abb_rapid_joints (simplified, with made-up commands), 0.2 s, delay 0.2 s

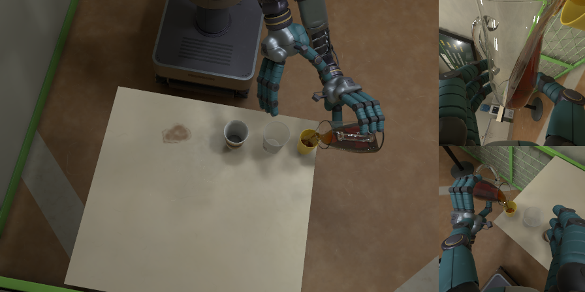R joints -61 54 -29 98 70 7 25, 717 394 275, 51 44 -74, 65 -76 0, 202, tips 0 -119 232, 37 116 235, 0 116 235, -37 116 235. L joints 10 71 -40 106 9 -90 37, 776 657 130, 88 48 4, 18 -25 -95, 110, tips 0 73 232, 37 -60 235, 0 -65 234, -37 -62 234. Torso joints 68. Camera 1476 202 1701, -34 -2 -94, -17 98 4
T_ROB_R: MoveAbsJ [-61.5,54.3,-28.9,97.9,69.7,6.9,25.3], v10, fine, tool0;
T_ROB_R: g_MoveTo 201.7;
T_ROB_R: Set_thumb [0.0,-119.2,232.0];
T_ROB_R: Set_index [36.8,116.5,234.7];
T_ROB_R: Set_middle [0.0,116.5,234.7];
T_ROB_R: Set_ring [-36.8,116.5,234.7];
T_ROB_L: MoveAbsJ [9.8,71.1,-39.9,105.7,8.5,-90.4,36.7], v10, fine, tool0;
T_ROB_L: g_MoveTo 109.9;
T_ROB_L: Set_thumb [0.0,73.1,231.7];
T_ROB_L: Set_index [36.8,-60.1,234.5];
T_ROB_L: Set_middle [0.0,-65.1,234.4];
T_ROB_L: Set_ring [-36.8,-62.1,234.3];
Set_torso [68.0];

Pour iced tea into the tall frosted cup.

T_ROB_R: MoveAbsJ [-61.4,54.2,-28.8,98.0,69.8,6.8,25.2], v10, fine, tool0;
T_ROB_R: Set_thumb [0.0,-119.0,232.1];
T_ROB_R: Set_index [36.8,116.3,234.7];
T_ROB_R: Set_middle [0.0,116.3,234.7];
T_ROB_R: Set_ring [-36.8,116.3,234.7];
T_ROB_L: MoveAbsJ [9.7,70.8,-39.9,105.9,8.4,-90.4,37.0], v30, fine, tool0;
T_ROB_L: g_MoveTo 94.8;
T_ROB_L: Set_thumb [0.0,36.5,227.0];
T_ROB_L: Set_index [36.9,-43.6,232.5];
T_ROB_L: Set_middle [0.0,-49.6,233.4];
T_ROB_L: Set_ring [-36.9,-45.5,231.9];
